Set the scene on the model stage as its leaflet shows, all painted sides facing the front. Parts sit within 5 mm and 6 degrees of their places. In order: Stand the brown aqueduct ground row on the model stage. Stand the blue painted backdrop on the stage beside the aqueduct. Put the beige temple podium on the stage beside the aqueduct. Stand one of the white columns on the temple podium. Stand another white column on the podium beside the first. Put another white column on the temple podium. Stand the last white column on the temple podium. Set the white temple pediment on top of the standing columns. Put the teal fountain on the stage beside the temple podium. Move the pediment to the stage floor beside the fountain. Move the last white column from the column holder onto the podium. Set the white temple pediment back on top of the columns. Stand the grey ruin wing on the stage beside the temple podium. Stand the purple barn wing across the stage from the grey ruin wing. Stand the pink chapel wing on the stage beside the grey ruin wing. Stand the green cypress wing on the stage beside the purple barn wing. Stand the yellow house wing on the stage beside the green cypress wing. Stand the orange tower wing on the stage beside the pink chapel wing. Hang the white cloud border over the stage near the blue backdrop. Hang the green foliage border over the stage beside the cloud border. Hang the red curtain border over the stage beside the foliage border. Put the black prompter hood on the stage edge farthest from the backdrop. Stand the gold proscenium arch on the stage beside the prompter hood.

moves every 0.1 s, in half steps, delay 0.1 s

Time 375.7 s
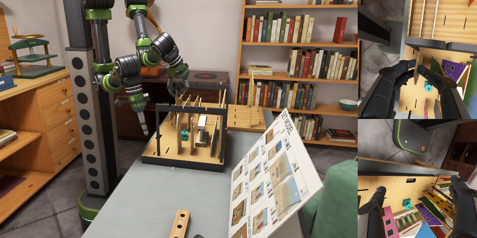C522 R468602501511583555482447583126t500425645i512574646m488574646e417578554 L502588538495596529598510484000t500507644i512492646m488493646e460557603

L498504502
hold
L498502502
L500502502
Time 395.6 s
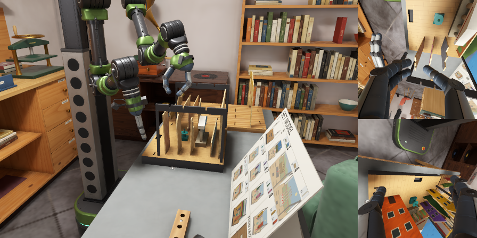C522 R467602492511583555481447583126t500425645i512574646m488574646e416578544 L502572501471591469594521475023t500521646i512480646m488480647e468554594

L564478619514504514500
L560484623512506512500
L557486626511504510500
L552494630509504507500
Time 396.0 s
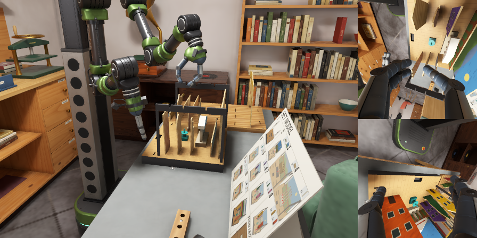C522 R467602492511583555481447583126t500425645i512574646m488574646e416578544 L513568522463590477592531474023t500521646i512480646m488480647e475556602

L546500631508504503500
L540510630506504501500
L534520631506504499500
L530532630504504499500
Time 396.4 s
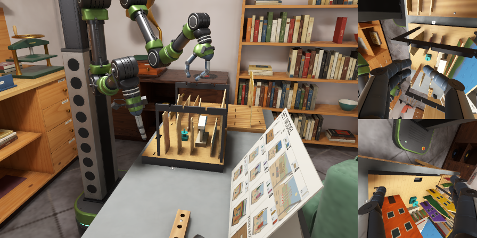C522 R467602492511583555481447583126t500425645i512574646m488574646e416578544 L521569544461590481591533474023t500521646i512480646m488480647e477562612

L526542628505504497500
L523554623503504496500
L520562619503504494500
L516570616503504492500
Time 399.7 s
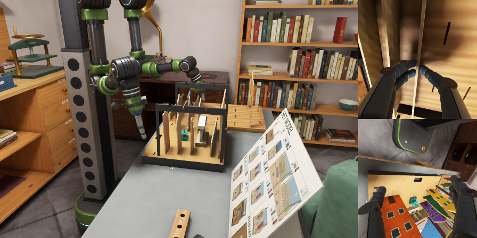C522 R467602492511583555481447583126t500425645i512574646m488574646e416578544 L525625601487599503597514479000t500509645i512493647m488493647e443578648

hold
L498490502t500473483m500524487
L498476502
L500458502t500474484
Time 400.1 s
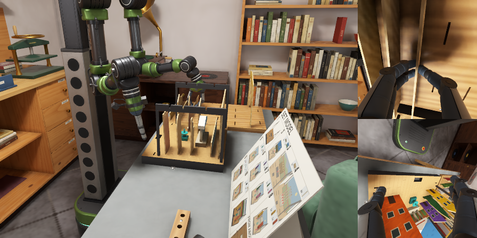C522 R467602492511583555481447583126t500425645i512574646m488574646e416578544 L525624601487599503597514479000t500508644i512493646m488493647e443578648

L500442500498500500500
L502422498496502501500
L505402497493504503500
L511382494491508503500
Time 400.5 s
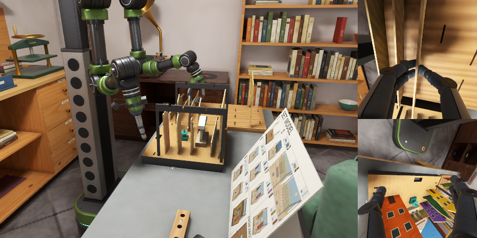C522 R467602492511583555481447583126t500425645i512574646m488574646e416578544 L525614601486599502597514479000t500508644i512493646m488493647e445578647

L516372488489510504500
L519368483487510504500
L522368477487510506500
L523370469489510504500
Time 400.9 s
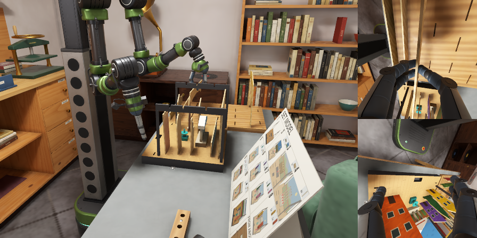C522 R467602492511583555481447583126t500425645i512574646m488574646e416578544 L528592598484599496595514473000t500508644i512493646m488493647e456576641

L523372455491510505500
L520384436493506503500
L515400415495504503500
L512420397500500502500
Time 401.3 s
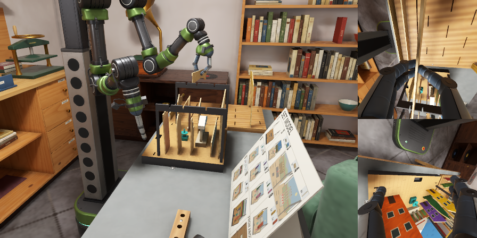C522 R467602492511583555481447583126t500425645i512574646m488574646e416578544 L532571590482598492593514467000t500508644i512493646m488493647e472570631

L509436382
L506452373504496499500
L503464369506496499500
L503472367509494497500
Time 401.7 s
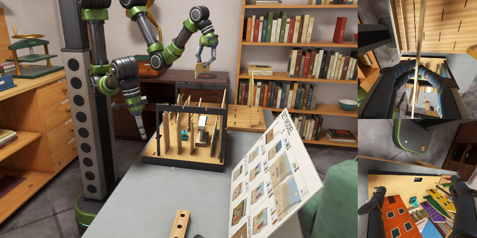C522 R467602492511583555481447583126t500425645i512574646m488574646e416578544 L534561569481598493594515468000t500508644i512493646m488493647e480562616

L501476366509494497500
L501480366509494497500
L499484366509494497500
L499488366509494495500
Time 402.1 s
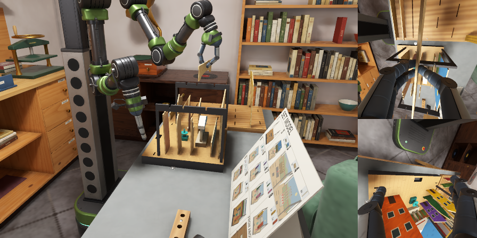C522 R467602492511583555481447583126t500425645i512574646m488574646e416578544 L535557546482598498595517472000t500508644i512493646m488493647e483551600

L499492364507494495500
L499500364507494495500
L501508366505494497500
L502526375505494497500
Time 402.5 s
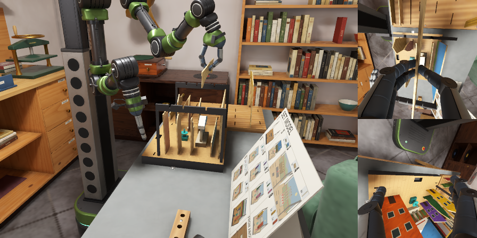C522 R467602492511583555481447583126t500425645i512574646m488574646e416578544 L535556522484599504596516477000t500508644i512493646m488493647e483537585

L503546389
L501566417498496498500
L502578452
L501574482
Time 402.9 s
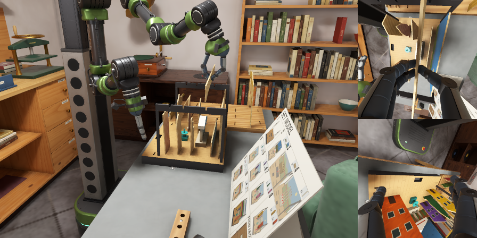C522 R467602491511583555481447583126t500425645i512574646m488574646e416578544 L535565504484599506596516479000t500508644i512493646m488493647e483524577

L501560496
L500540502496500499500
hold
hold
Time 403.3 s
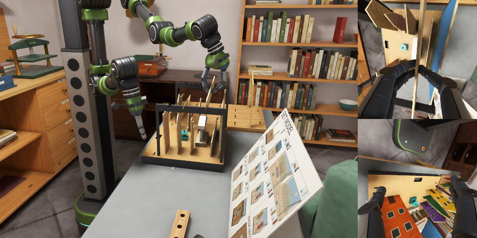C522 R467602492511583555481447583126t500425645i512574646m488574646e416578544 L536575502485599504597516480000t500508644i512493646m488493647e483525578

hold
hold
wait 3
L497498506
hold
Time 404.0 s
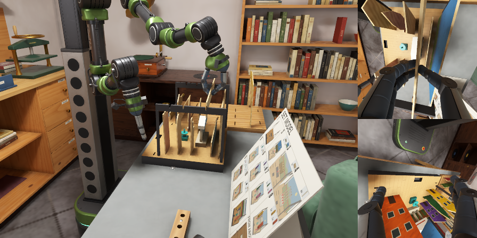C522 R467602492511583555481447583126t500425645i512574646m488574646e416578544 L536575502485599503597515480000t500508644i512493646m488493647e483526578

hold
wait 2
L498500502
L498502502498500498500
L498504502
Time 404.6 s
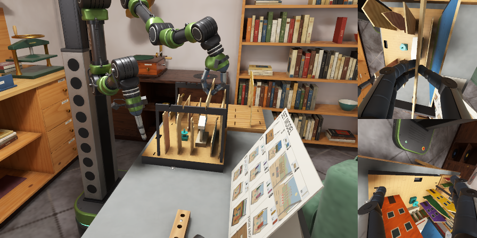C522 R467602492511583555481447583126t500425645i512574646m488574646e416578544 L536575502485599503597516480000t500508644i512493646m488493647e483526578

L497506504
L498506502
L497506504
L498504502
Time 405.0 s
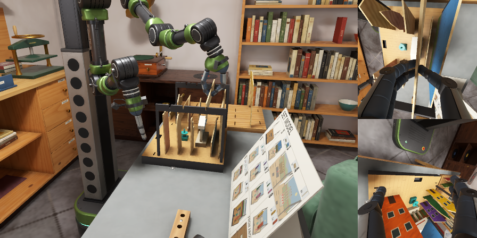C522 R467602492511583555481447583126t500425645i512574646m488574646e416578544 L536577502486599503597515479000t500508644i512493646m488493647e482527578

L499504504
L499504504
L499504504
L497506504
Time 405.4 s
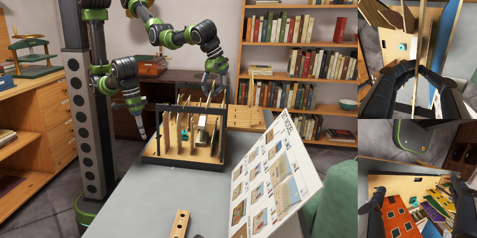C522 R467602492511583555481447583126t500425645i512574646m488574646e416578544 L536578502486599503597515479000t500508644i512493646m488493647e482527578

L498510502
L498512502
L498512502
L497508504
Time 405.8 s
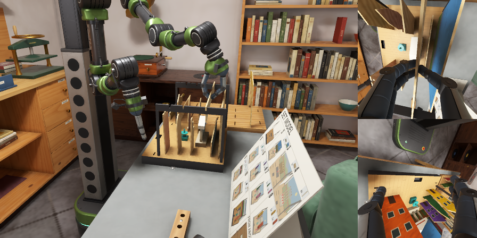C522 R467602492511583555481447583126t500425645i512574646m488574646e416578544 L536580502486599503597515479000t500508644i512493646m488493647e482527578

L497506504
hold
hold
Lt500475485i500521488
hold
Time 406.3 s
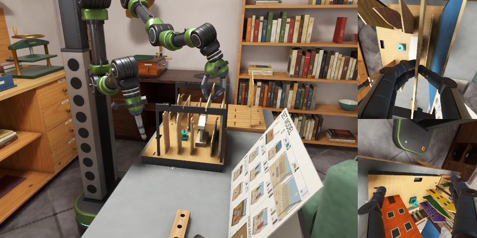C522 R467602492511583555481447583126t500425645i512574646m488574646e416578544 L536580502486599503597514479000t500508644i512493646m488493647e482528578

L497498504
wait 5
Lt500482490i500515492m500518491
Lt500494498i500505498m500505498
L497498504t500501500i500499500m500499500
Lt500502500i500498500m500498500
Lt500503500i500497500m500497500
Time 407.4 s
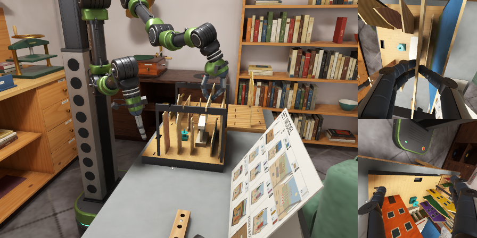C522 R467602492511583555481447583126t500425645i512574646m488574646e416578544 L536580502486599503597514479001t500510645i512491646m488492647e482528578

Lt500504500i500496500m500495500
Lt500512500i500490500m500489500
Lt500509500
hold
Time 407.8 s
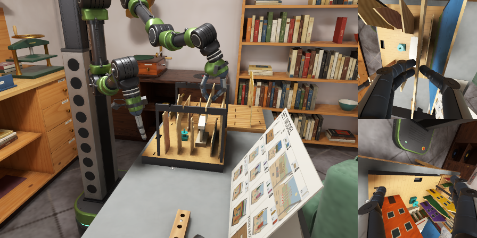C522 R467602492511583555481447583126t500425645i512574646m488574646e416578544 L536580502486599503597515479015t500517645i512485646m488485647e482528578

hold
hold
hold
L497492504
L497480504
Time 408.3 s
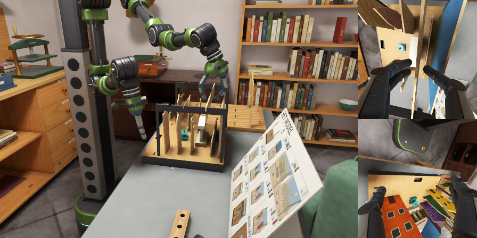C522 R467602492511583555481447583126t500425645i512574646m488574646e416578544 L536580502486599503597515479023t500521645i512481646m488480647e482528578

L497464504
L499448506498502500500
L498440514
L498446540495504503500
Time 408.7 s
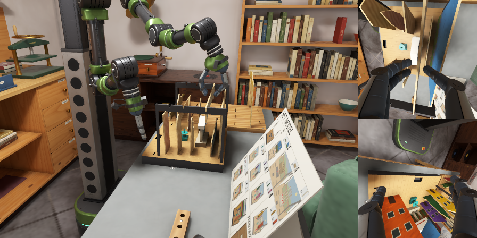C522 R467602492511583555481447583126t500425645i512574646m488574646e416578544 L536573502486599502597514479023t500521645i512481646m488480647e482528579

L497458572495508505500
L497474607493510509500
L496486627491510509500
L494496639491510509500
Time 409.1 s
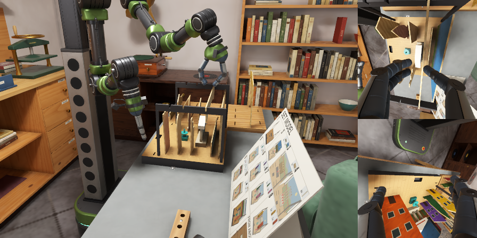C522 R467602492511583555481447583126t500425645i512574646m488574646e416578544 L535567517483598498595516473023t500521645i512481646m488480647e482541589

L494504641491510509500
L492512640493510509500
L492520638493510509500
L491528636493510509500
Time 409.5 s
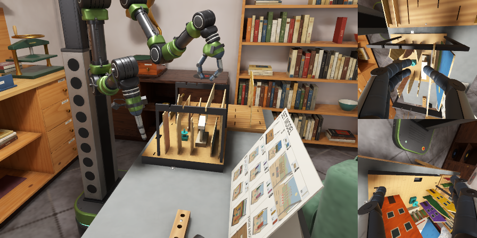C522 R467602492511583555481447583126t500425645i512574646m488574646e416578544 L534569541478597494593519467023t500521645i512481646m488480647e480556605

L491534634493510509500
L489542632493508509500
L488550630493508507500
L484556625495506505500
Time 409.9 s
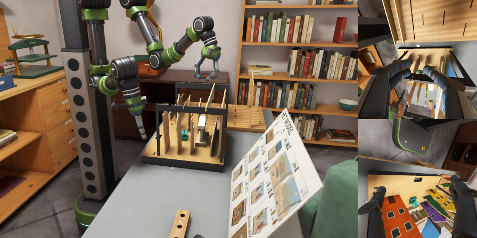C522 R467602492511583555481447583126t500425645i512574646m488574646e416578544 L533576563473596490590521461023t500521645i512481646m488480647e476566621

L479562622497506504500
L473566617500502502500
L466572612502498500500
L457578603507494495500
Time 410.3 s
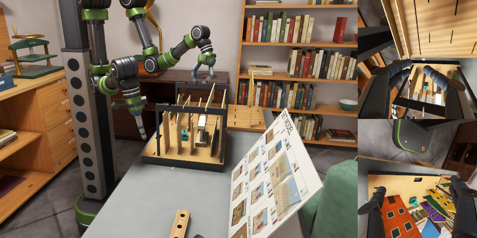C522 R467602492511583555481447583126t500425645i512574646m488574646e416578544 L529587583472595489589522460023t500521645i512481646m488480647e465573635

L447584593511490492500
L440590582516486488500
L436594573519482485500
L440600559519480483500
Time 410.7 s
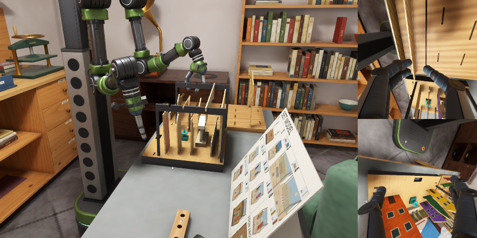C522 R467602492511583555481447583126t500425645i512574646m488574646e416578544 L519602598478597495593519468023t500521645i512481646m488480647e446578646

L448600546519480483500
L465594527514486488500
L482582513509490491500
L493566505
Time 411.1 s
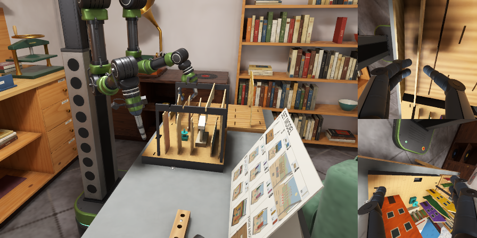C522 R467602492511583555481447583126t500425645i512574646m488574646e416578544 L513619604486599502597514479023t500521645i512481646m488480647e434578654

L498546502
L498526502
hold
hold
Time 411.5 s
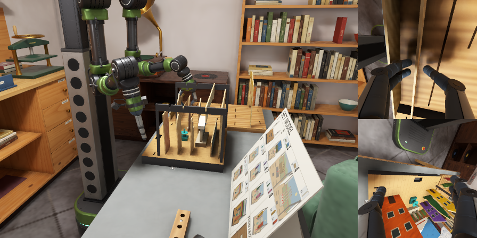C522 R467602492511583555481447583126t500425645i512574646m488574646e416578544 L513625604487599503597513480023t500521645i512481646m488480647e433578655

hold
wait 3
L498498498
hold
hold
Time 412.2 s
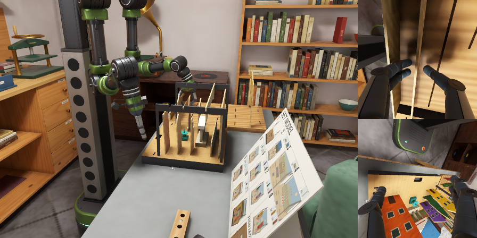C522 R467602492511583555481447583126t500425645i512574646m488574646e416578544 L513625604487599503597513480023t500521645i512481646m488480647e433578655

hold
Lm500502499
Lt500496500i500504500m500506499
Lm500506500
Li500504500
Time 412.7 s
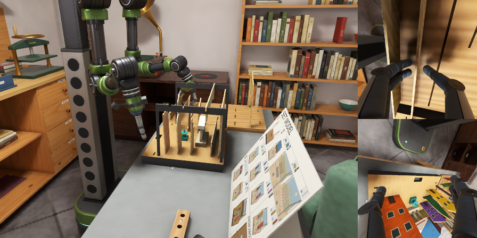C522 R467602492511583555481447583126t500425645i512574646m488574646e416578544 L513625604487599503597513480018t500518645i512483646m488484646e433578655

Lt500496500i500504500m500505500
Li500504500m500505500
Lt500496500i500504500m500505500
Lt500496500i500505500m500505500
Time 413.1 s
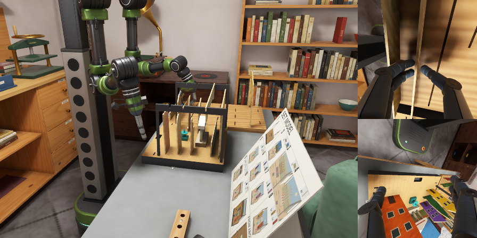C522 R467602492511583555481447583126t500425645i512574646m488574646e416578544 L513625604487599503597513480009t500514645i512487646m488489647e433578655

Lt500496500i500505500m500505500
Lt500496501i500505500m500505500
Lt500496500i500505500
Lt500499500i500501500m500502499
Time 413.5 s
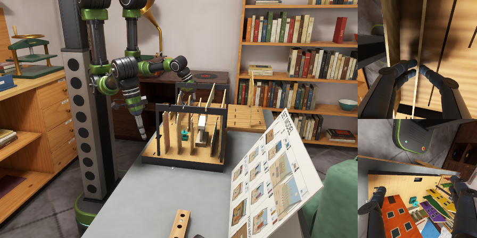C522 R467602492511583555481447583126t500425645i512574646m488574646e416578544 L513625604487599503597513480001t500511646i512492647m488493648e433578655

Lt500489494i500508496m500510495
Lt500479487i500516491m500518490
Lt500473483i500521488m500523487
L500490502t500475484i500520489
L500474502t500476485
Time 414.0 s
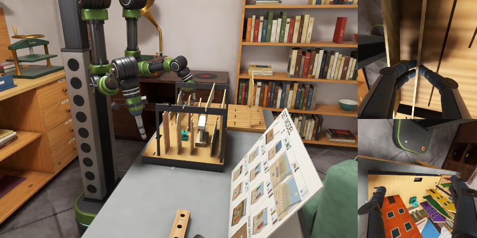C522 R467602492511583555481447583126t500425645i512574646m488574646e416578544 L513625604487599503597513480000t500508644i512494646m488494646e433578655

L500454502
L498440500498502502500t500476486
L499420494495506505500
L500400486490512511500
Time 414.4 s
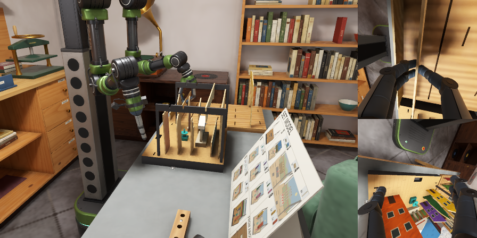C522 R467602492511583555481447583126t500425645i512574646m488574646e416578544 L513616604486599502597514478000t500508644i512494646m488494646e434578654

L504382476485518516500
L505374466478524521500
L507374457476528525500
L506376448474532524500
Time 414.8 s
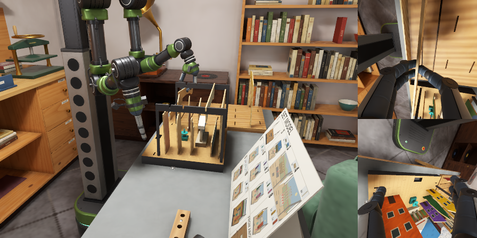C522 R467602492511583555481447583126t500425645i512574646m488574646e416578544 L513595598476597493591521465000t500508644i512494646m488494646e446578647

L508382436476530521500
L512390423479528517500
L515402407484520514500
L517416393491512509500
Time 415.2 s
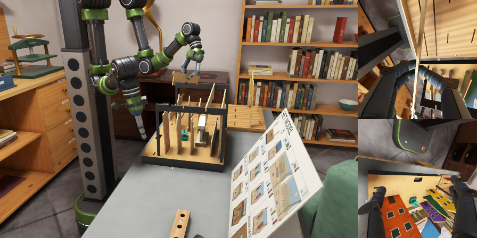C522 R467602492511583555481447583126t500425645i512574646m488574646e416578544 L515576585464592487582524448000t500508644i512494646m488494646e463574636

L516430383499504504500
L514440375504498499500
L508450370509492495500
L503456367511488492500
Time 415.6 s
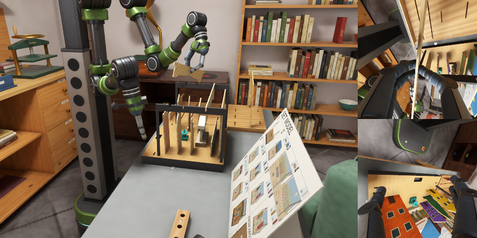C522 R467602492511583555481447583126t500425645i512574646m488574646e416578544 L518565564463592488581526447000t500508644i512494646m488494646e475566621

L497462368516486488500
L493466365516484486500
L491472365519482485500
L489476365519480485500
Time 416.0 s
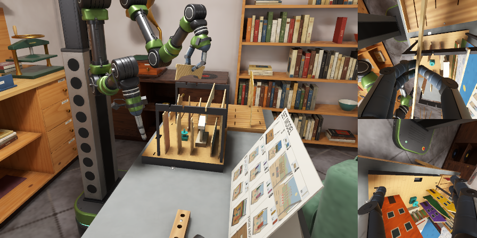C522 R467602492511583555481447583126t500425645i512574646m488574646e416578544 L518560541470595495587526458000t500508644i512494646m488494646e477556603

L487484364519478483500
L487494364517478480500
L489516375513478482500
L491542393509480483500
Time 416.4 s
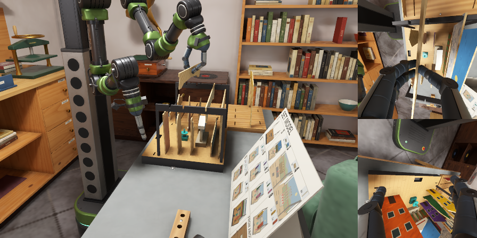C522 R467602492511583555481447583126t500425645i512574646m488574646e416578544 L516558517479598503594521472000t500508644i512494646m488494646e475543586

L494564424504484486500
L497578457502490490500
L501572484499494494500
L500560500t500477487m500523487
